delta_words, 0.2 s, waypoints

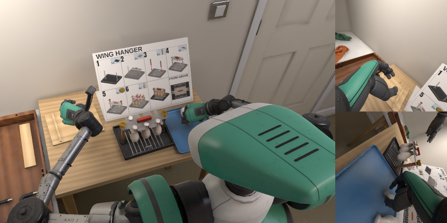R 184 1135 924, -13 89 44, -96 0 -28, 15, tips 15 26 124, 15 68 125, 6 43 74, -10 40 66, -21 39 60. L -252 952 823, 12 64 76, 99 -1 -15, 29, tips 15 -24 124, 24 -69 125, 6 -69 125, -10 -40 66, -22 -40 60. Base. Camera 1166, 6 76 65, 100 -8 0

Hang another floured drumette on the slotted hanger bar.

R down 11 tipaway 0 close 1t501499500i500500500m500501501r500501500l499500499 L right 0 open 1t500500500i500500500m500500500r500500499l500500500 B500500500
